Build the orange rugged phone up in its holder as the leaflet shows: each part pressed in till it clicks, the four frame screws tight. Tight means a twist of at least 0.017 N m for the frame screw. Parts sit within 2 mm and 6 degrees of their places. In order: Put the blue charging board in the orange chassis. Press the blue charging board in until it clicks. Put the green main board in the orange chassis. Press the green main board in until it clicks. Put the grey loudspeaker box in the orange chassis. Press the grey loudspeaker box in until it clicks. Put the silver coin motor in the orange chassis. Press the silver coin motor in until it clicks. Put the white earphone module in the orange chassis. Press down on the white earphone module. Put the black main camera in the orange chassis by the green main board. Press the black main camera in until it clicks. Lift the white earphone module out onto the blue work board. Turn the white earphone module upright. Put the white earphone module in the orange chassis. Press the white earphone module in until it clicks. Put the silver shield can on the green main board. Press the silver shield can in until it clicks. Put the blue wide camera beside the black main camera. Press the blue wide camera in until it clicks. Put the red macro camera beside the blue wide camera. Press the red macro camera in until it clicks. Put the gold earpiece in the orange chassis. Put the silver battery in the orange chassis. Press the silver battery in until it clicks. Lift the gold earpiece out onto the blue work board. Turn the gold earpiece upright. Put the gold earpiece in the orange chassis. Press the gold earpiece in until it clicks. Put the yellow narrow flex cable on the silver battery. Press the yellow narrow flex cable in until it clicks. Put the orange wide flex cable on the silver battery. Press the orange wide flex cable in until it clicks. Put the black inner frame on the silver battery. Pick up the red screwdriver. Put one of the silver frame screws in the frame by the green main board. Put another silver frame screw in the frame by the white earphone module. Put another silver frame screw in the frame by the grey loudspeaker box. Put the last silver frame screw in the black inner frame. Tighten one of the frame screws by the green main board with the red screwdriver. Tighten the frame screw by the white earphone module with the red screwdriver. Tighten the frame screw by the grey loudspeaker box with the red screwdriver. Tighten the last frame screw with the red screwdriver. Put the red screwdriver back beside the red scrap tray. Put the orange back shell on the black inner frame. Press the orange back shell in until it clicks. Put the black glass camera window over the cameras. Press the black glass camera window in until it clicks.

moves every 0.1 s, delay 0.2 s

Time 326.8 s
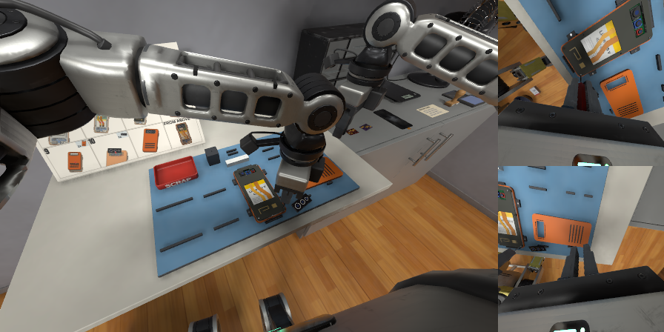C547 R557570341500600500570500571011e611534297 L522585305499600500543500590012e453517292 E485547

L501505499499556500500e499507501
L501505499499556499500
L500505499499556499500
L500505499500556500500
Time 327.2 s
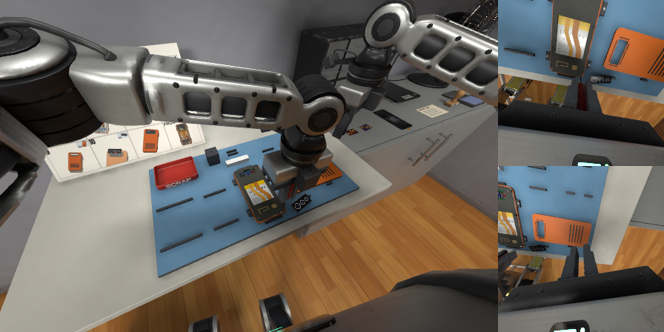C547 R557570341500600500570500571011e611534297 L522586305499600501595501530012e453520293 E485547

L500505499500556500500e500506501
L500505499499557500500e499503500
L500505499499553500500
L500505499500534501500
